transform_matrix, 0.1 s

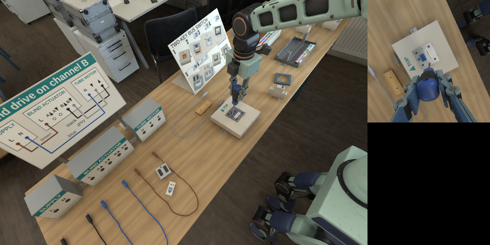R 500 -37 218, 0 -4 -100, -98 21 -1, 31. Base. Camera 284 413 743, 45 -34 -83, -72 -68 -12
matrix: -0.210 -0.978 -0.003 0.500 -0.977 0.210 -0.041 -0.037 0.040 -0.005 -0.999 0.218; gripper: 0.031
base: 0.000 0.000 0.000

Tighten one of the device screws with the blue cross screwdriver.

matrix: -0.657 -0.753 -0.015 0.501 -0.753 0.657 -0.037 -0.036 0.038 -0.013 -0.999 0.213; gripper: 0.025
